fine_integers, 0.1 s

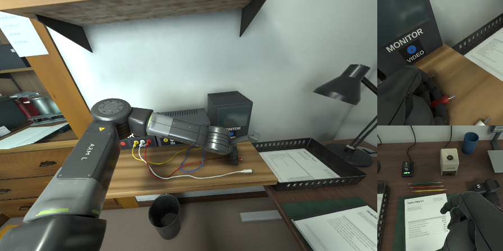R 459 -280 162, 38 42 -82, 18 -91 -38, 50, tips 15 2 125, 15 91 125, 7 43 74, -10 40 66, -21 39 60. L 573 114 -5, 10 -32 -94, -95 -31 0, 0, tips 18 -36 105, 19 -57 107, 6 -44 65, -10 -41 58, -22 -40 52. Base. Head 33 22. Camera 158 49 408, 71 50 -50, 53 -84 -9
45863,-27967,16226,-26490,-1355,-5883,4978,1518,243,12471,1495,9105,12500,664,4337,7359,-999,4034,6630,-2107,3879,5982,57332,11429,-459,23539,-17152,4102,0,1768,-3597,10535,1851,-5670,10719,642,-4370,6490,-974,-4067,5763,-2151,-4048,5244,0,0,0,5690,3831

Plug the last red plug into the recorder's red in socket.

45889,-27964,16222,-26491,-1354,-5880,4953,1503,268,12474,1543,9053,12489,663,4338,7370,-1003,4041,6622,-2080,3870,5990,57181,11426,817,23616,-16871,4167,0,1967,-5197,9635,2151,-4170,9819,642,-4470,6290,-980,-4095,5700,-2151,-4148,5144,-7,-13,-4,5688,3831
